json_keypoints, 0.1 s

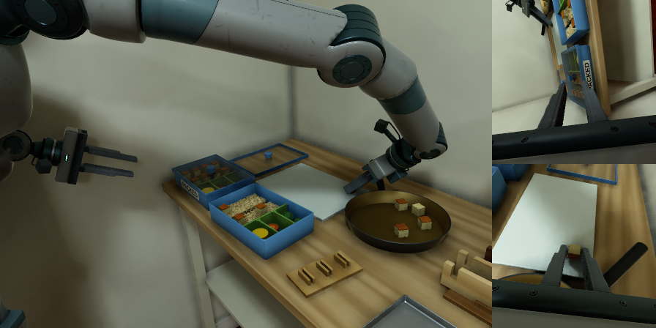R 439 -730 30, 53 47 -70, 66 -75 0, 30. L 376 -139 157, 42 -79 -45, -25 37 -89, 30. Base. Camera -441 -532 512, 91 10 -41, 7 -99 -9
{"right": {"points": [374.9, -785.7, 115.0, 422.7, -710.8, 30.5, 455.4, -748.5, 30.4]}, "left": {"points": [325.1, -43.9, 210.8, 369.3, -129.5, 135.1, 381.7, -148.1, 179.8]}, "base": [0.0, 0.0, 0.000]}

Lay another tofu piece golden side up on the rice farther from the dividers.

{"right": {"points": [374.5, -785.1, 115.7, 422.1, -710.6, 30.9, 454.9, -748.3, 30.8]}, "left": {"points": [324.8, -43.9, 210.8, 369.1, -129.5, 135.1, 381.5, -148.0, 179.8]}, "base": [0.1, 0.0, 0.000]}
